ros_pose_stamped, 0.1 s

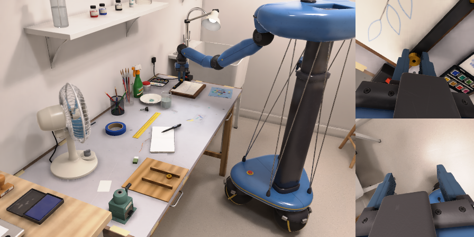R 364 -410 861, 36 -24 -90, -80 -57 -16, 80. L 633 464 814, 0 0 -100, 27 96 0, 23. Base. Camera -1328 1287 1660, 81 -33 -48, -37 -93 2
right_pose: {position: {x: 0.3642, y: -0.4100, z: 0.8609}, orientation: {x: 0.859, y: -0.461, z: 0.221, w: 0.023}}
right_gripper: {position: 0.0798}
left_pose: {position: {x: 0.6325, y: 0.4640, z: 0.8142}, orientation: {x: 0.135, y: 0.991, z: 0.000, w: 0.000}}
left_gripper: {position: 0.0225}
base: {forward: 0.0000, left: 0.0000, turn_left: 0.000}

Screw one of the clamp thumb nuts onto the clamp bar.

right_pose: {position: {x: 0.3644, y: -0.4101, z: 0.8607}, orientation: {x: 0.859, y: -0.461, z: 0.221, w: 0.023}}
left_pose: {position: {x: 0.6335, y: 0.4659, z: 0.8139}, orientation: {x: 0.371, y: 0.929, z: 0.000, w: 0.000}}
left_gripper: {position: 0.0000}
base: {forward: 0.0001, left: 0.0000, turn_left: -0.001}
